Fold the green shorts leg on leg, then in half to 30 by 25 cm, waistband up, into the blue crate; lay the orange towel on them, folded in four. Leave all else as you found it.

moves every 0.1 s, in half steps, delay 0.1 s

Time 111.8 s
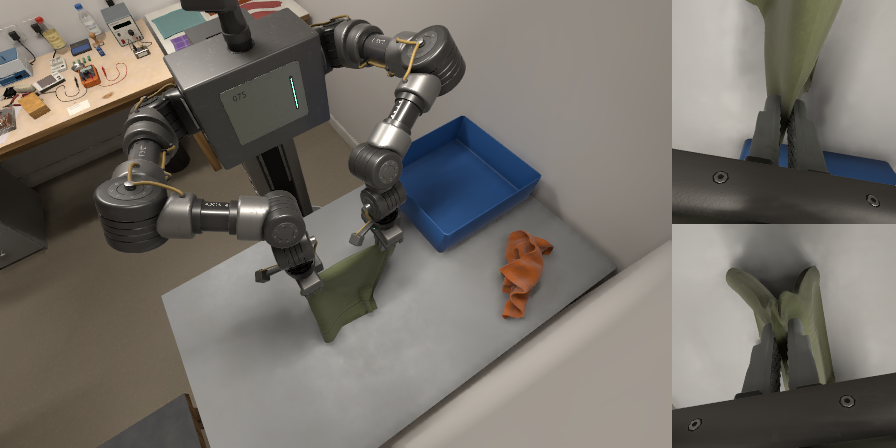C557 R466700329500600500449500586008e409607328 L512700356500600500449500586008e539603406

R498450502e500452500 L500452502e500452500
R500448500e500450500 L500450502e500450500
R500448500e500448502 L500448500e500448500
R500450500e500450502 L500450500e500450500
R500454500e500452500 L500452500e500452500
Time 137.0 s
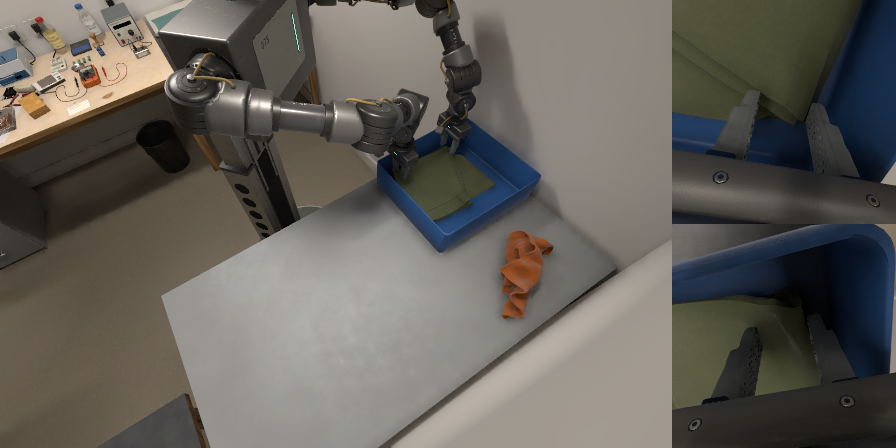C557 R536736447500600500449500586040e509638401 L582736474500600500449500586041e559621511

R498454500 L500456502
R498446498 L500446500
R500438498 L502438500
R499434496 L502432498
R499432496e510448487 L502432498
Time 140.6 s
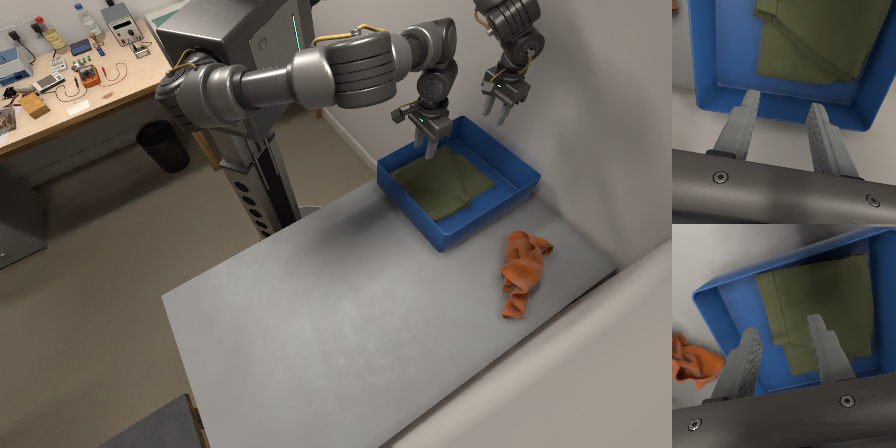C557 R543673410499600500456500590040e501583369 L595673436500600499456501590041e554583481

B500500429
R496498501 B500500427
L498500502 B500500430
B500500435
B500500442
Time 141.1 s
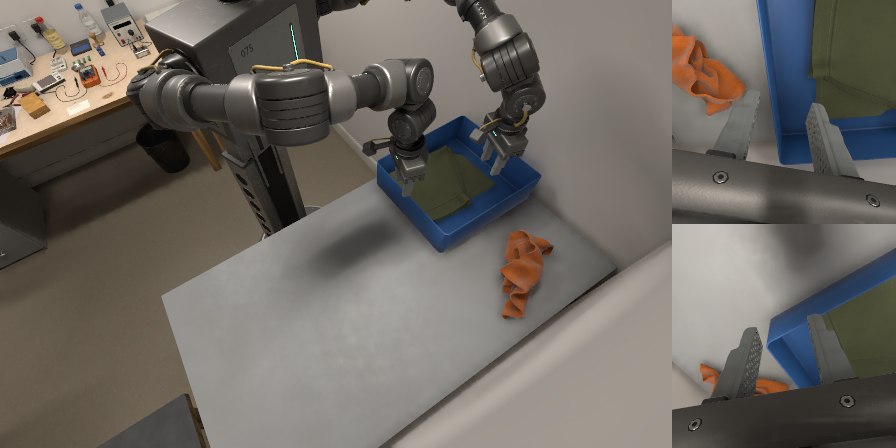C557 R525673381500600500480500598040e475583353 L582673393500600500480500598041e554584447

B500500454
R502500502 L503498504 B500500468
L503498506500500500500 B500500485
R505500507 L505500507
hold
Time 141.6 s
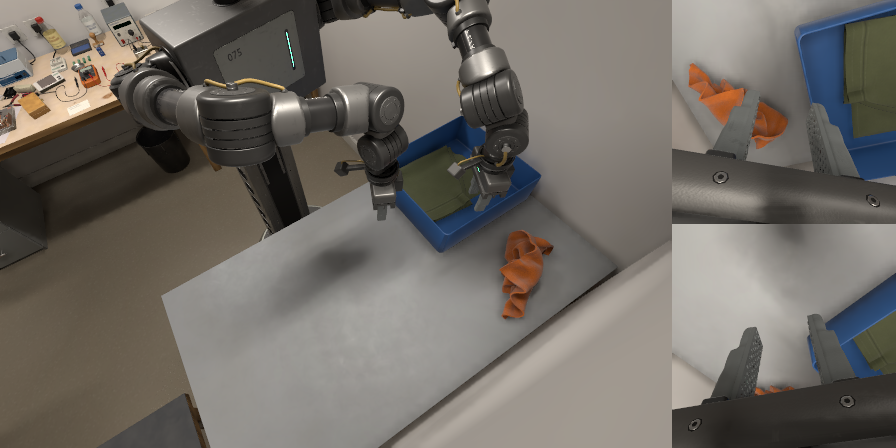C557 R512673367500600500494500600040e458583347 L569673370500600500495500600041e550583428

hold
hold
hold
hold
hold
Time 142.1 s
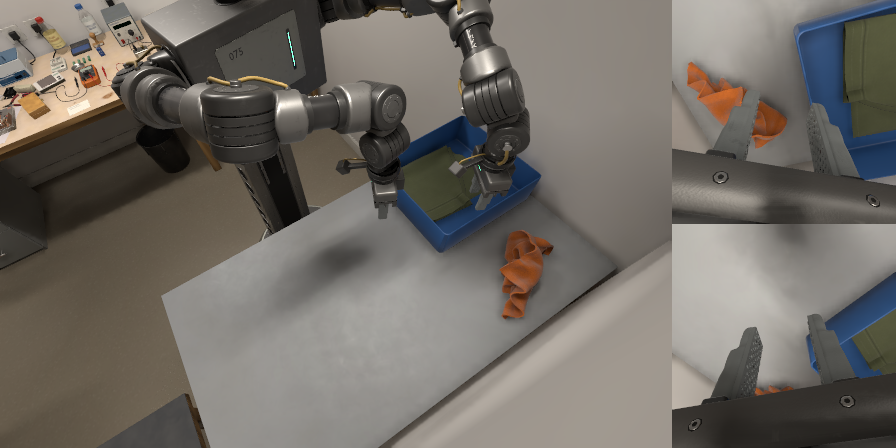C557 R512673368500600500494500600040e459583347 L570673371500600500495500600041e551584429

hold
R500502502 L500502502
R500508500e500508500 L500508500e500508500
R498522498e500522500 L498520498e500522500
R500536498e500536500 L500536498e500536500
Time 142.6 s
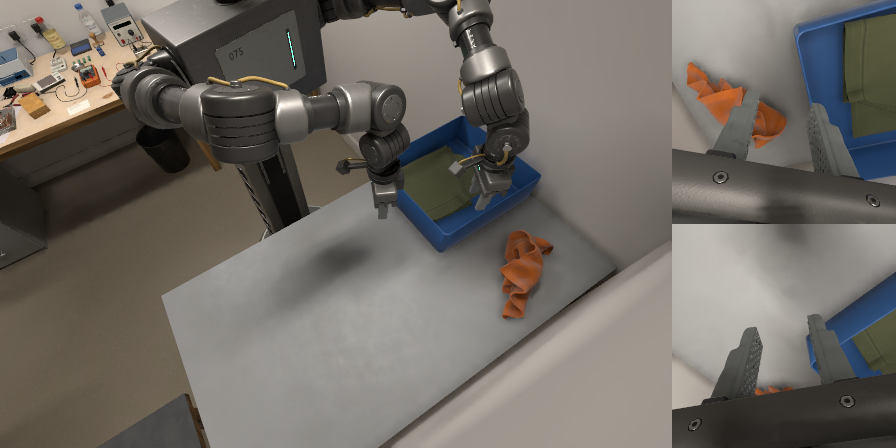C557 R512674368500600500494500600040e459583347 L570674371500600500494500600041e551584429

R500548500e500546500 L500548500e500546500
R502556500e502554500 L502558500e502554500
R500554502e502552500 L500554502e502552500
R500548500e500548500 L500548500e500546500
R498544500e500546500 L498542500e500544500
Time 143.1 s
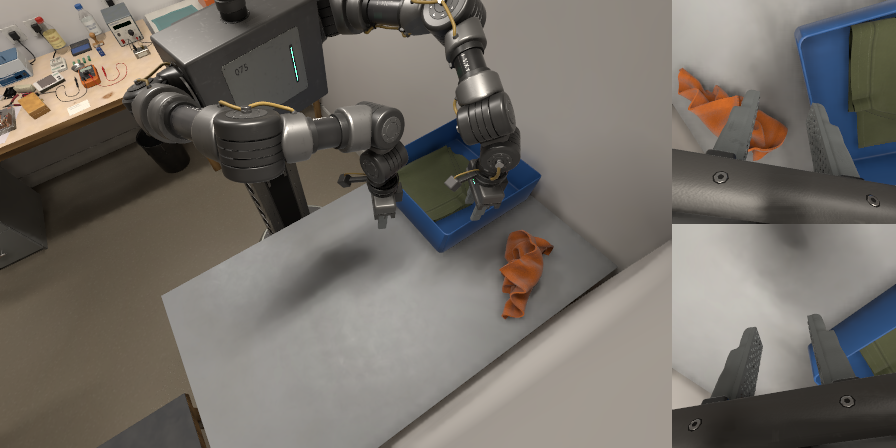C557 R513685368499600500494500600040e459594347 L570686371500600500495500600041e551595429

R498544500e500546500 L498544500e500546500
R500544500e500544500 L500544500e500544500
R500546500e500546500 L500546500e500544500
R500544500e500544500 L500544500e500544500
R500542500e500542500 L500540500e500542500
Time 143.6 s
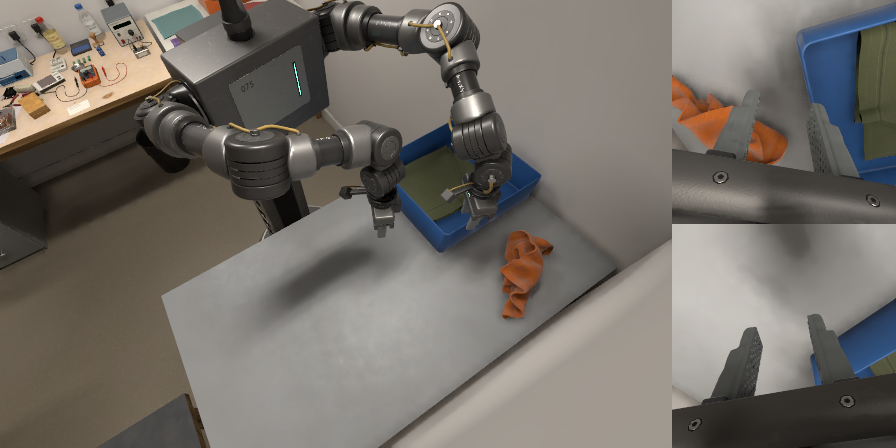C557 R512697368500600500494500600040e459606347 L570697371500600500495500600041e551606428

R500540500e500542500 L500540500e500542500
R498540500e500542500 L498540500e500542500
R500542500e500542500 L500542500e500542500
R500538500e500538500 L500536500e500538502
R500528502e498532502 L500528500e498532502
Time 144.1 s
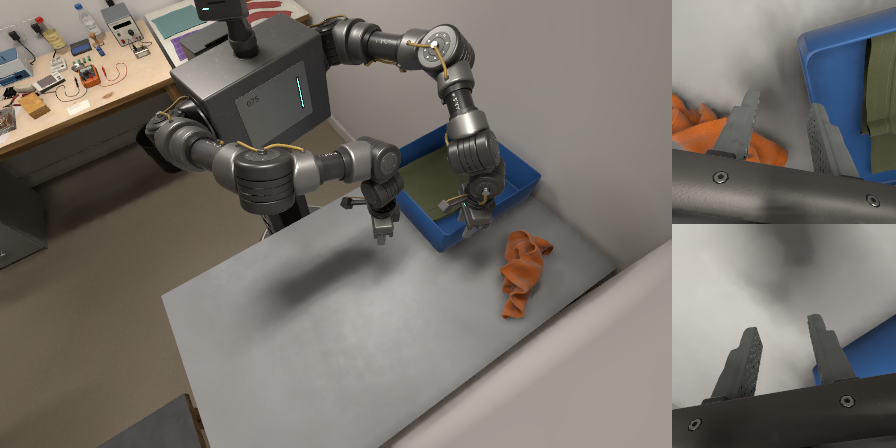C557 R512707368500600500494500600040e459616347 L570707371500600500495500600041e551617428

R498512502 Le498518502
hold
hold
hold
L500504500
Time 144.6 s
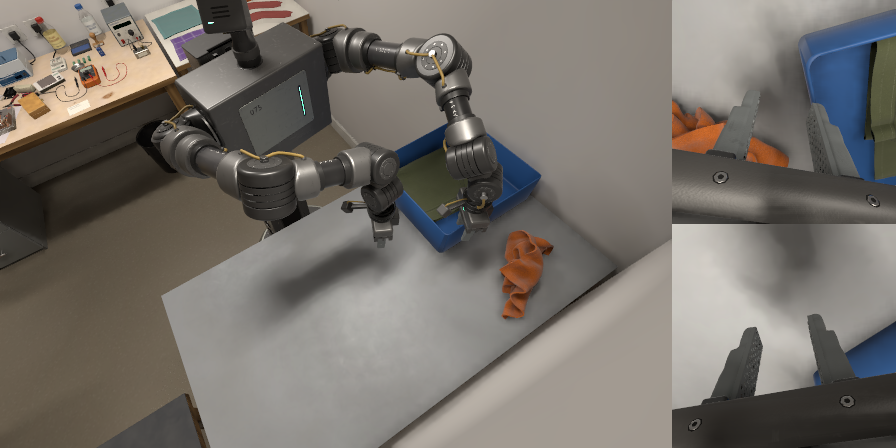C557 R512710368500600500494500600040e458620347 L570710371500600500495500600041e551621429

hold
R500500498500500500520 L500502500500498500525
R496500499 L502500500498494500500
R492500497500498500500 L506500497498488500500
R489500495500496500500 L507502495496480501500
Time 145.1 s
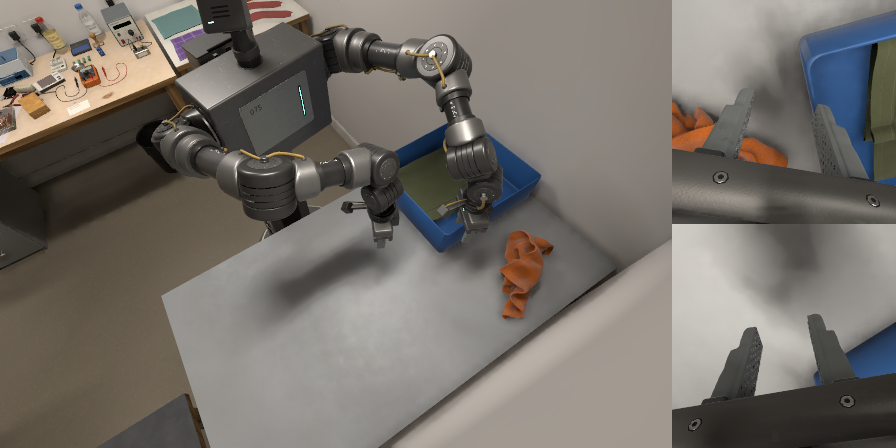C557 R512711368500600500494500600042e458620347 L570711371500600500493500600057e551621429

R489500493500496500500 L509504493494474501500
R485500494500496500500 L513504492492468501500
R483500494500494500500 L517502492492466501500
R481498492500494500500 L517502492492464501500
R479498491500494500500 L515504492492464501500
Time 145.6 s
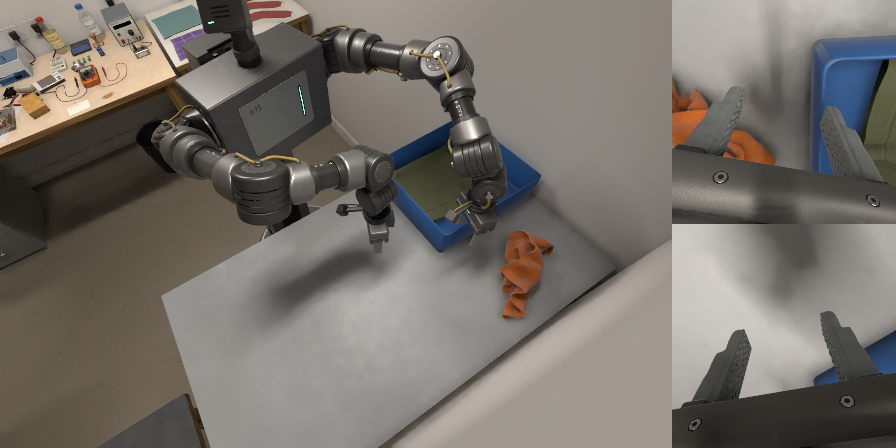C557 R509711367500600500491500600060e456620344 L572711369500600495474505596066e553624430

R474500489500492500500 L515504490492464501500
R472500488500490500500 L515504490492464501500
R470498488500490500500 L515504490492464501500
R468498486500490500500 L515504490492464501500
R468498486500490500500 L515504492492464501500
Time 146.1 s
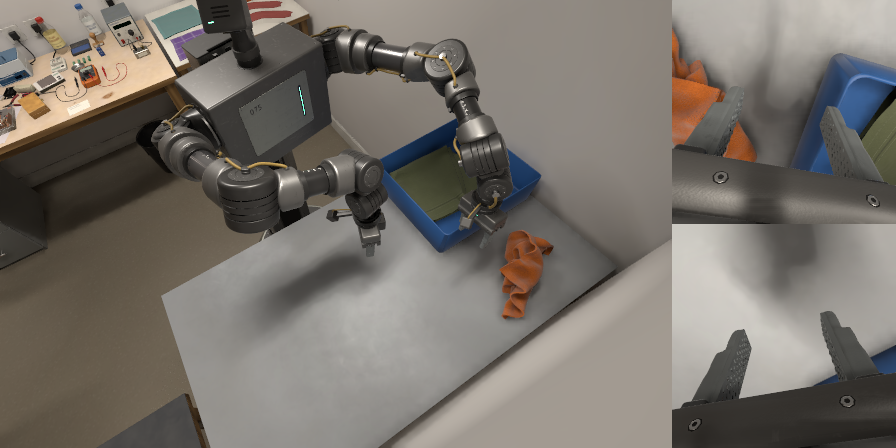C557 R503710364500600500484500599060e451619340 L577712367501599488443510581066e556627432

R466500484500490500500 L515504492492464501500
R466500486500490500500 L515506492492464501500
R466498486500490502500 L517506490492464501500
R468498486500490502500 L517506490492464501500
R468498484500488500500e472488484 L515504490492464501500
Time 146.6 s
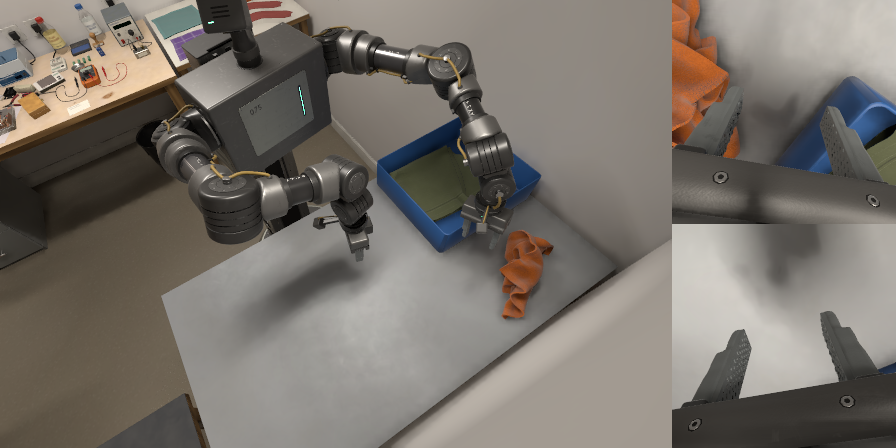C557 R495710360500600500475500597060e444618335 L580714365505598483421514559066e558630434

R466498486500488500500 L515506492492464501500
R466498486500490500500 L513506492492464501500
R466498486500490500500 L515508492492462501500
R468498484500490500500 L515508492492464501500
R466498484500490500500 L515510492492464501500
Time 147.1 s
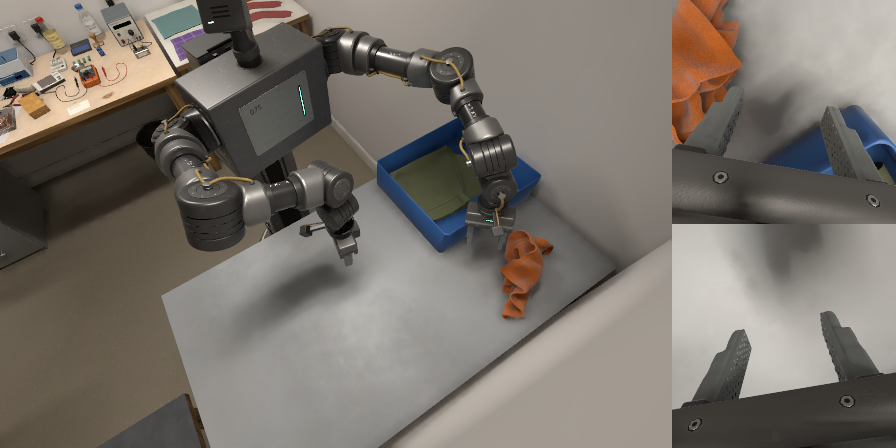C557 R487710357500600500466500594060e437616330 L584715362509597478406516531066e559634434

R466500484500490500500 L513508492492464501500
R466498486500490500500 L513508492492464501500
R468498486500488500500 L513510494492464501500
R468498486500488500500 L513512494492464499500
R466500486500490502500 L513512494492464499500
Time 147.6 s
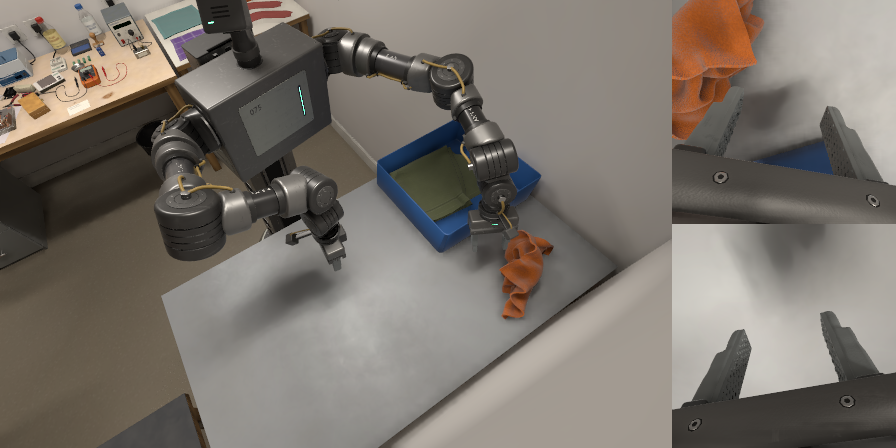C557 R478709353500600500458500591060e429615326 L588718360515596476401516500066e559638434

R466498486500490502500 L513512492492464501500
R468498484500490500500 L511512494492464501500
R468498484500490500500e468492490 L511512494492464501500
R466500484500490500500 L511512494492464501500
R466498486500490500500 L511514494492464501500
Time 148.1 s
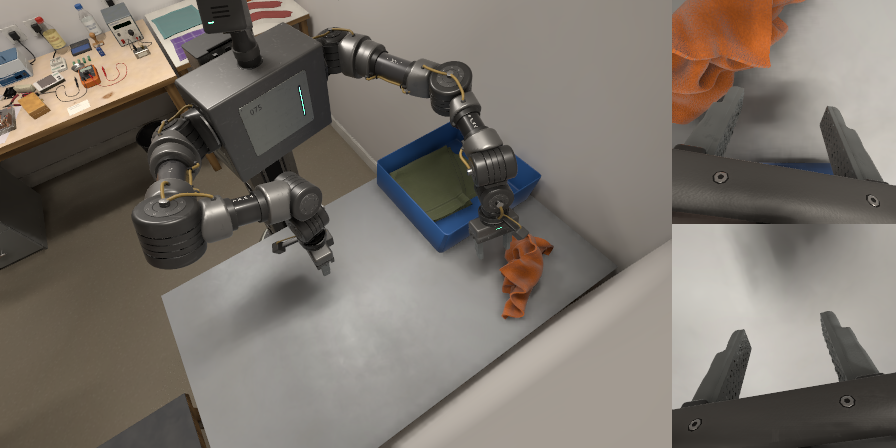C557 R471709350500600500451500587060e421615323 L590720359522594475405514472066e559642433

R468498486500490500500 L511514494492464501500
R468498486500490500500 L511514492492464501500
R468500488500490500500 L511514494492464501500
R470500488500490500500 L511514494492464501500
R472498489500490500500 L511512494492464501500
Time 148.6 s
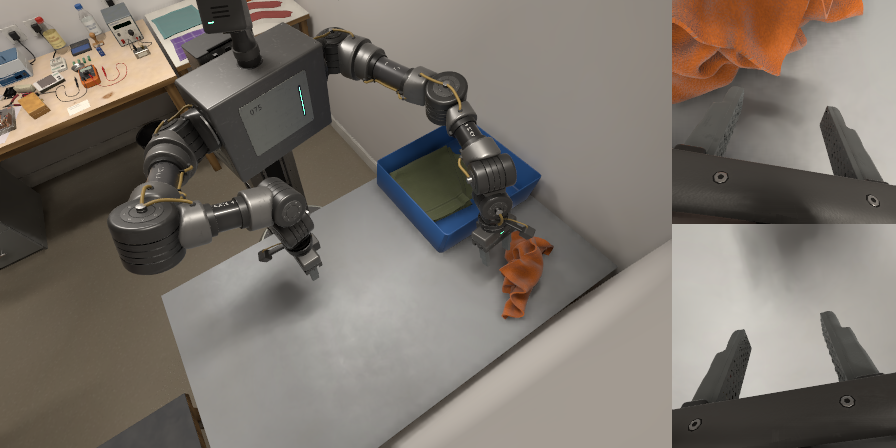C557 R462709346500600500443500582060e413614320 L594724357528593477420510440066e556646430

R476498489500492500500 L511514494492462501500
R479498491500494500500 L509514495492462499500
R481500490500494500500 L509514495492464499500
R483498492 L510514497492466501500
R485498494500496500500 L510512497492470501500
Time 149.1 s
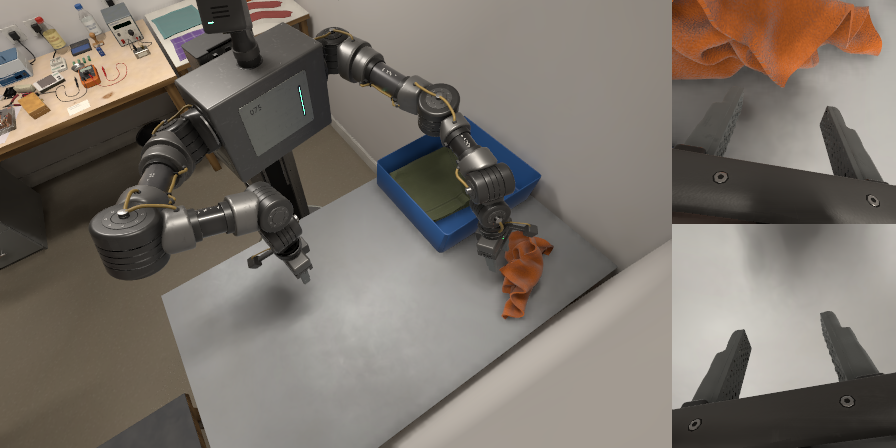C557 R457708344500600500438500578060e406614319 L596727356534592480440505420066e551651425

R489498495500496500500 L508508497494476501500
R492500497 L506506497496482501500
R494500499500498500500 L504504497498488500500
R496500499
hold
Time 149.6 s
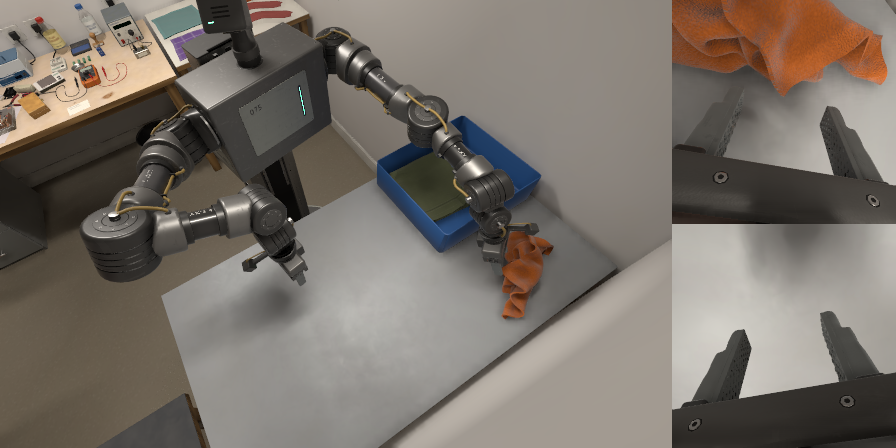C557 R454708343500600500435500576060e403615318 L598730355537592484460500409066e544654419

hold
hold
hold
hold
R502500502
hold
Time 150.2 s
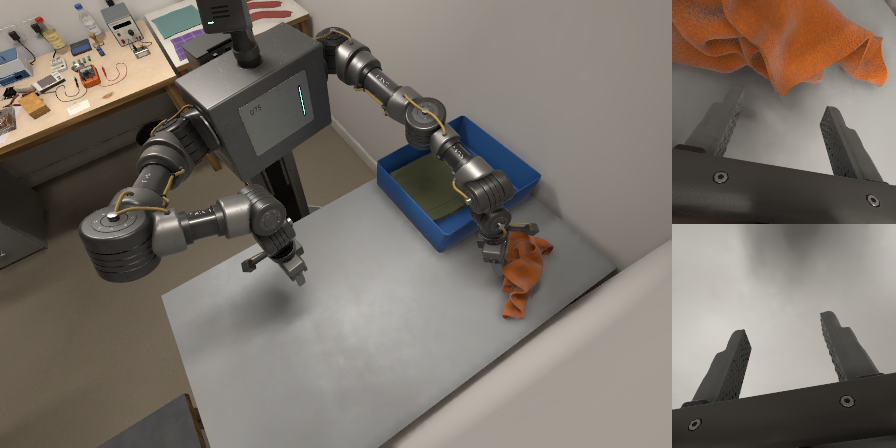C557 R453708342500600500435500576060e403615318 L598730355537591484460500408066e543654418

hold
R500500500
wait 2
L502504500
L504508499500500498500
L504512497499500496500
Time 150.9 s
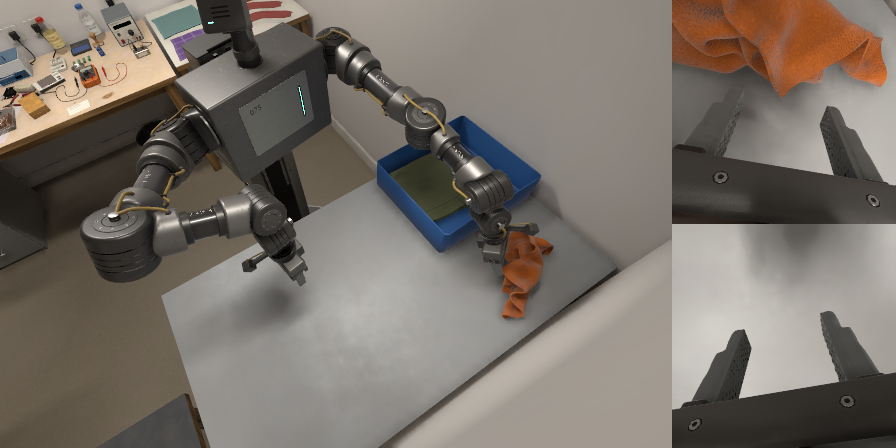C557 R454708343500600500435500576060e403615318 L598730355537591484460500408066e543654418

L508514497497500494500
L510520497497500494500
L512524496497500494500
L509526495497500492500
L511524494497500492500
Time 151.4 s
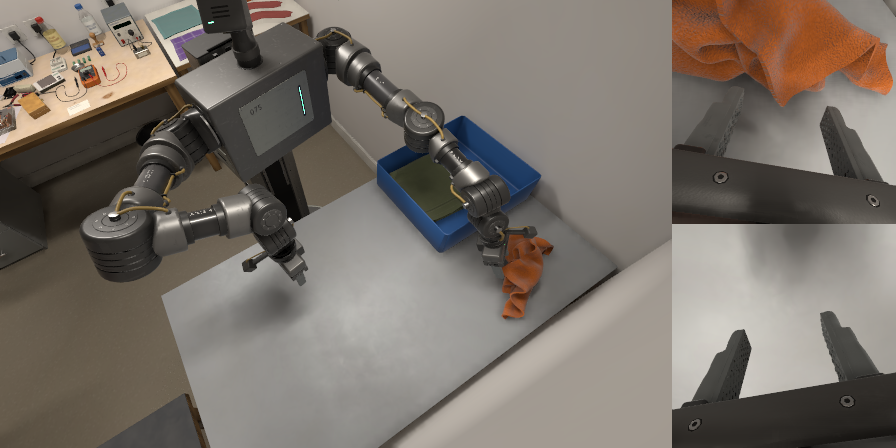C557 R454708343500600500435500576060e403615318 L600734354541590482460500408066e542658418

L513524494497500492500
L511526494497500492500
L509522495497500492500
L510520497497500494500
L508514497497500494500
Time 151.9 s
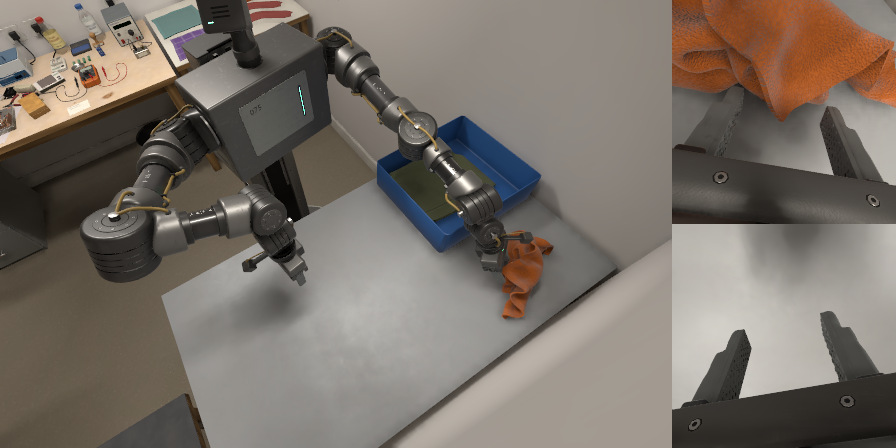C557 R454708343500600500435500576060e403615318 L603740353546586480460501408066e539664417

L506510497e481516494
Re503492504
hold
L500498500
hold
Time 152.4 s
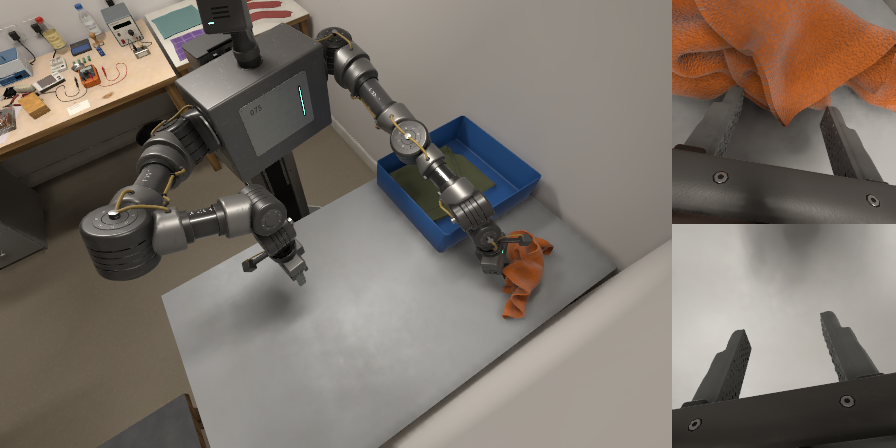C557 R454708343500600500435500576060e403614318 L604742352549585479460500408066e535667415

hold
hold
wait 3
L500500500500500500494
hold
hold
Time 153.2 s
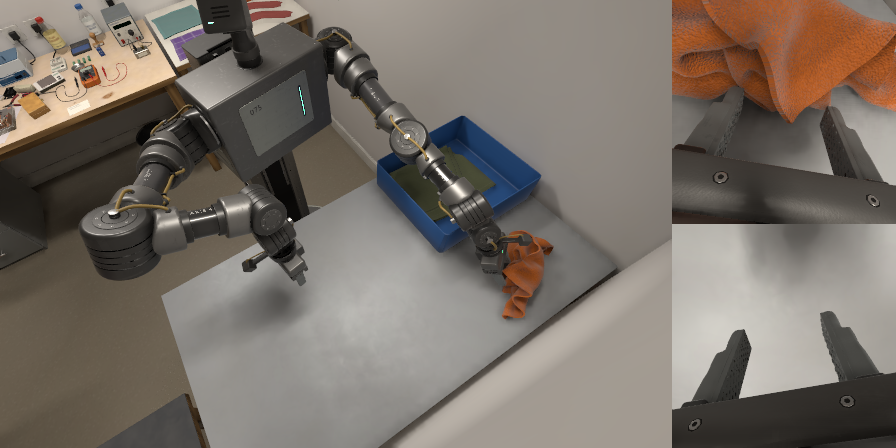C557 R454708343500600500435500576060e403614318 L604742352549585479460500408066e535667415

hold
L500500500500500500494
hold
L500500500500500500494
hold
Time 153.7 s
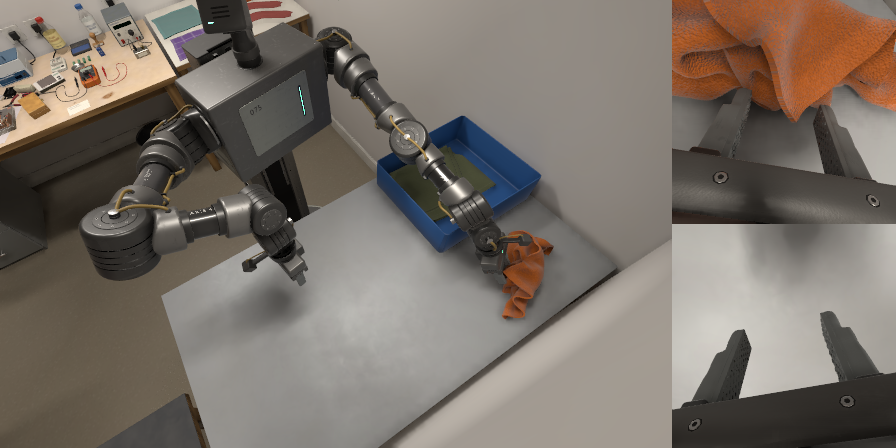C557 R454708343500600500435500576060e403614318 L604742352548585479460500408048e535667415

L500500502500500500494
hold
hold
hold
L500500500500500500494
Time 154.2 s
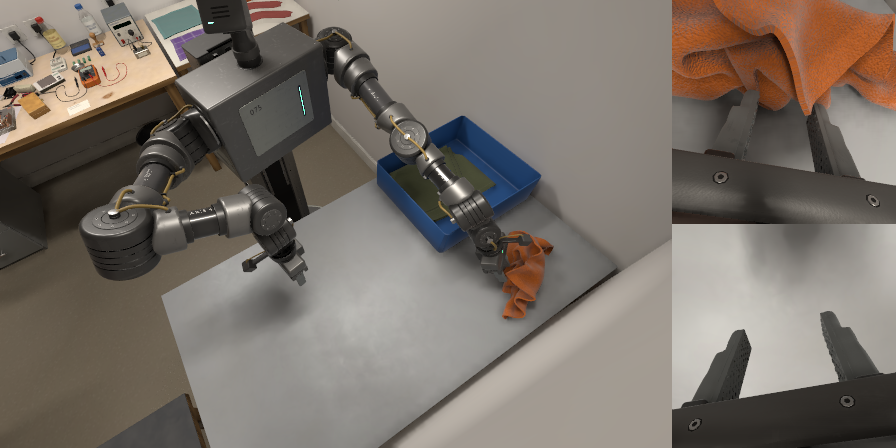C557 R454708343500600500435500576060e403614318 L604743353548585479460500408042e535667415

hold
hold
hold
L500500500500500500494
hold
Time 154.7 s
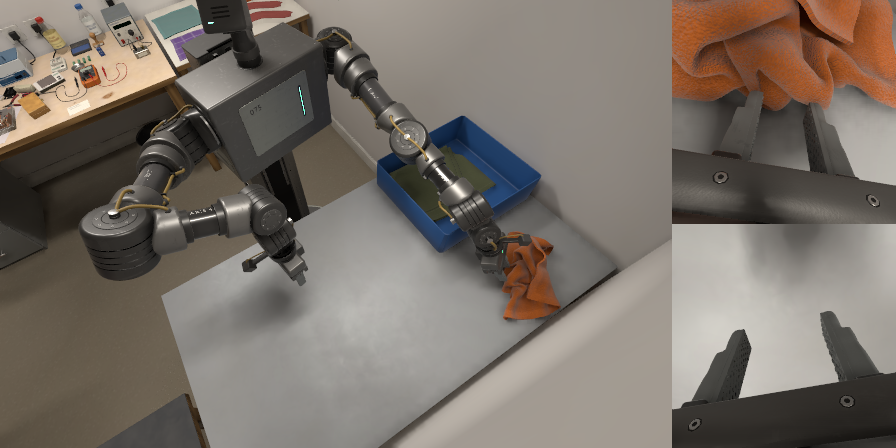C557 R454708343500600500435500576060e403614318 L604743353548585479460500408030e535667415

hold
hold
L500498500500500500494
hold
hold
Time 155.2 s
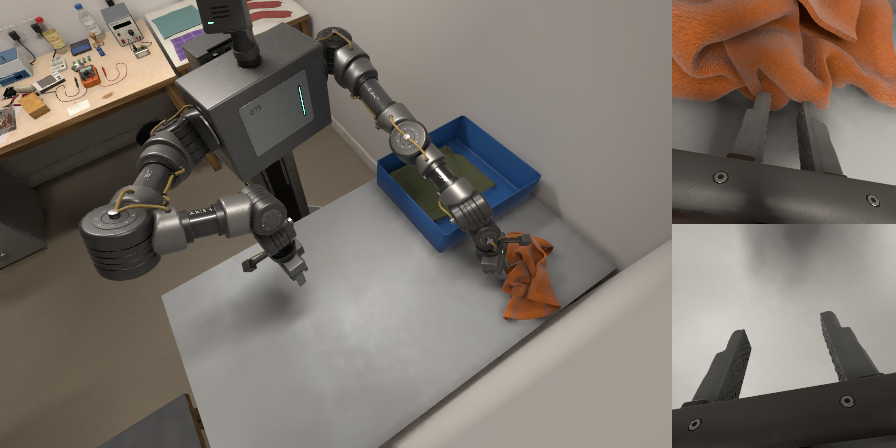C557 R454708343500600500435500576060e403614318 L604742352548585479460500408024e535667415

hold
L500500500500500500494
hold
hold
hold
L498500500500500500494
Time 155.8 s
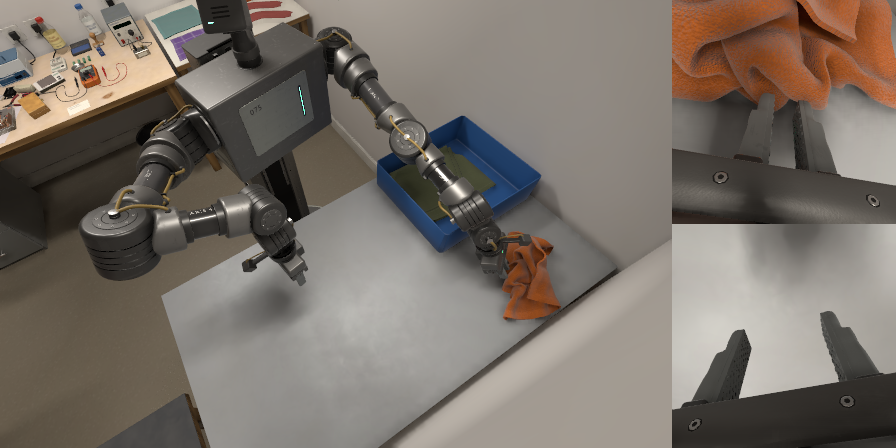C557 R454708343500600500435500576060e403614318 L604742352548585479460500408018e535667415

hold
hold
hold
L500500502500500500488
hold
hold
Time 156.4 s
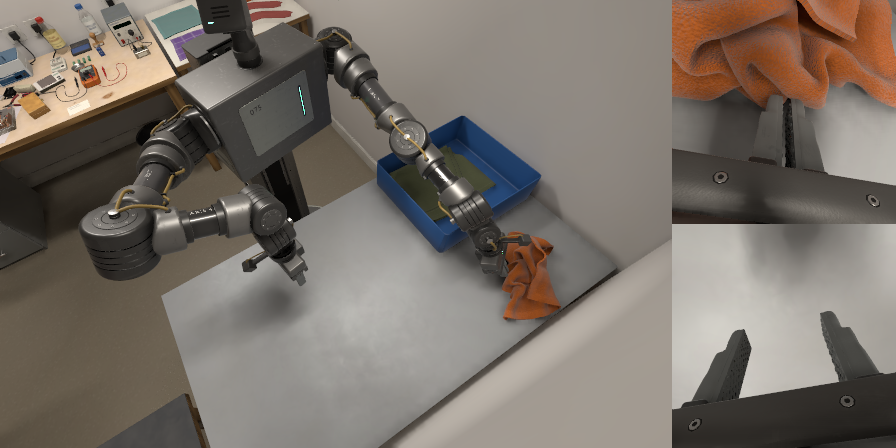C557 R454708343500600500435500576060e403614318 L604742352548585479460500408000e535667415

hold
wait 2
L499504504500500500540e531486520
L500490502498502498540e563480538
L504474499497504496540e571474551
L506462501497506496540
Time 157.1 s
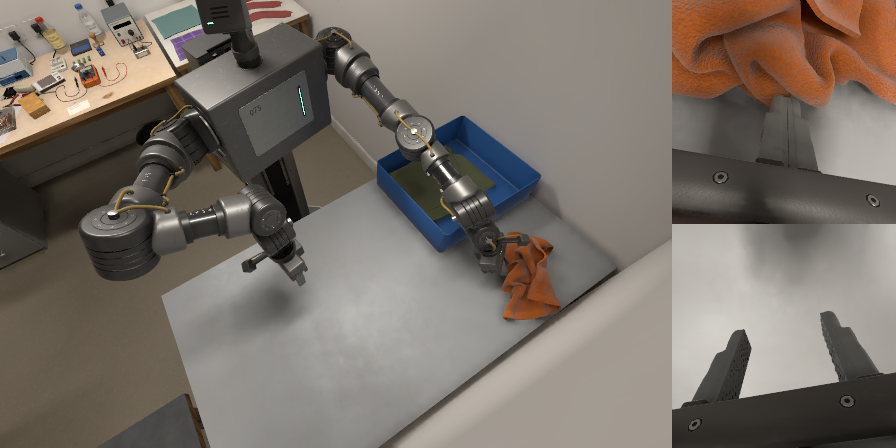C557 R454708342500600500435500576060e403614318 L603743353549585479460501408006e541665418

L503460504497506494540
L501458506495506495535
L503456506495508495500
L509456507497508494500
L511454507497508494500
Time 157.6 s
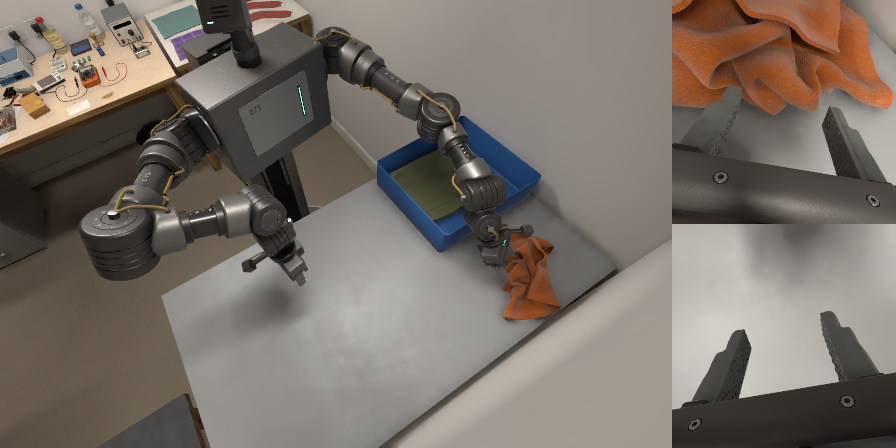C557 R454708342500600500435500576060e403614318 L604733354551582474455500411070e555659429

L513456506497508494500
L513454506495508495500
L513456506495508493500
L515456506495508493500
L515460506497508494500
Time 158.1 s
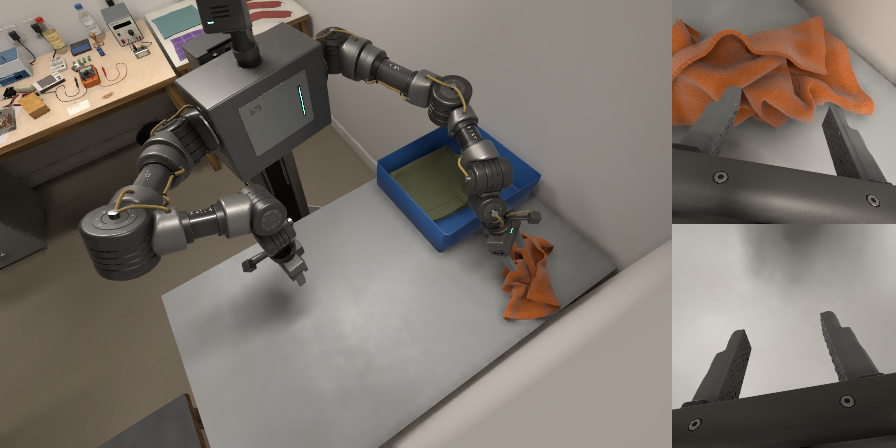C557 R454708343500600500435500576060e403614318 L607722355554578468449500414070e562652437

L515464504497508494500
L510468503497506496500
L506478503499504496500
L506484503500504498500
L504492501
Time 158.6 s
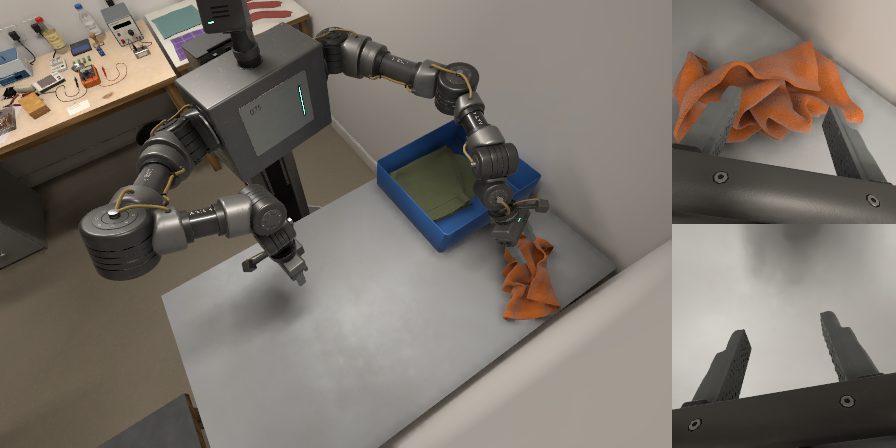C557 R454708343500600500435500576060e403614318 L610713356555575463444500417070e565648442

hold
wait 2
L500500502
R498500500 L503500506 B500500498
R496500501 L503500508500498500500 B500500495
R492500499498502500500 L503500508 B500500493
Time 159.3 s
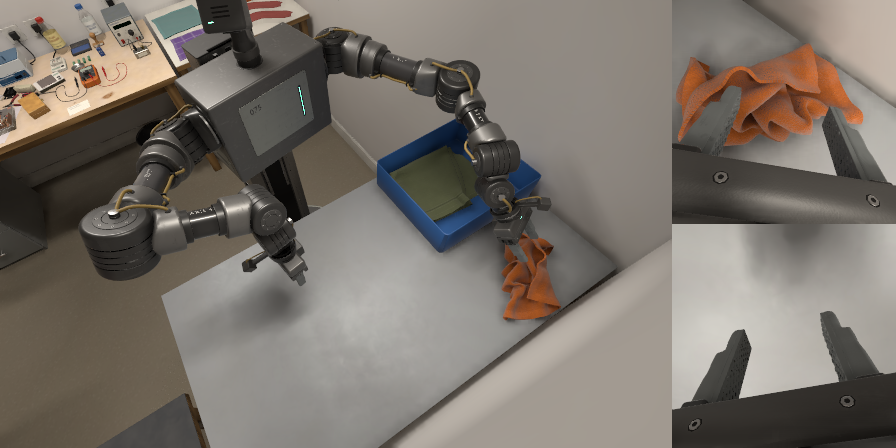C557 R453708343500600500435500576060e403614318 L611713356555575462443500418070e566647443

R490500497 L503498510500498500500 B500500491
R490500497500502500500 L508498517500498500500 B500500489
R490500497 L513498522500496500500 B500500486
R490500499500502500500 L516500528500496500500 B500500484
R490500499500502500500 L518500532500494500500 B500500483
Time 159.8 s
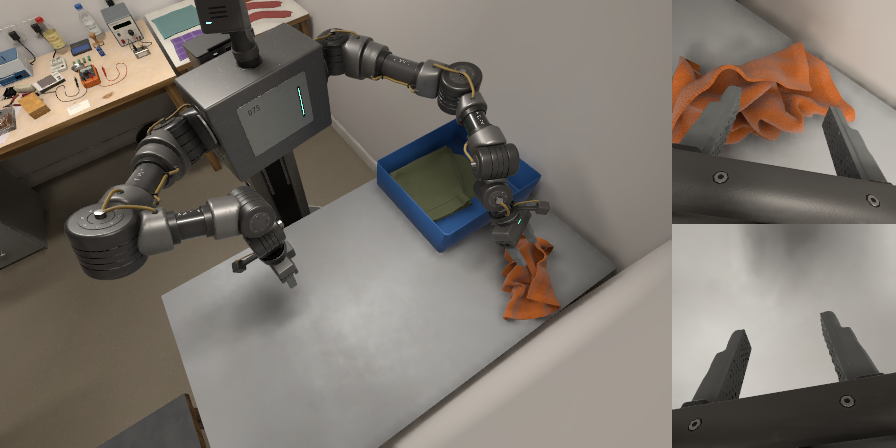C557 R447708341500600500439500579060e396614319 L609712353554575462442500419070e567647440

R492500499 L523500539500494500500 B500500482
R494498499500502500500 L526500545500492500500 B500500480
R494498499 L529500551500492500500 B500500478
R494500499500502500500 L529500553500492500500 B500500477
R494500499 L532500556500492500500 B500500477
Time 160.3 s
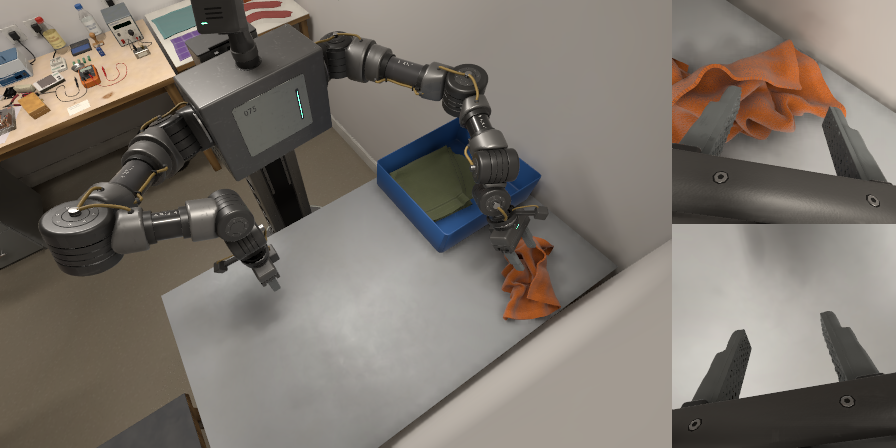C557 R437708340500600500446500584060e384614321 L607713350554575461441500419070e570647438

R496500501500502500500 L534500558500492500500 B500500477
L536500562500490500500 B500500476
R498500502 L539500564500490500500 B500500475
R496500501 L537500564500490500500 B500500475
L539500566500490500500 B500500476
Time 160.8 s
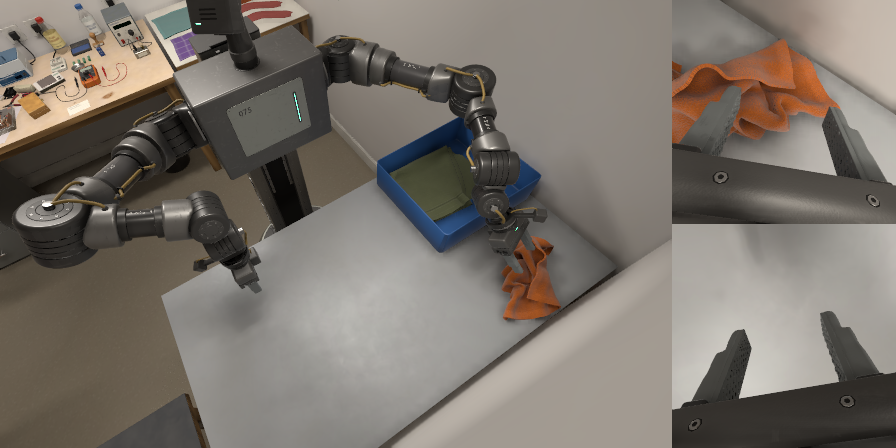C557 R425708339500600500454500589060e371614326 L606713348553574460440500420070e574647436

R500500500 L539500566500490500500 B500500476
L539500566500490500500 B500500477
R504498501 L539500564500490500500 B500500478
R504498499 L536500562500490500500 B500500480
R504500499 L536500560500490500500 B500500480
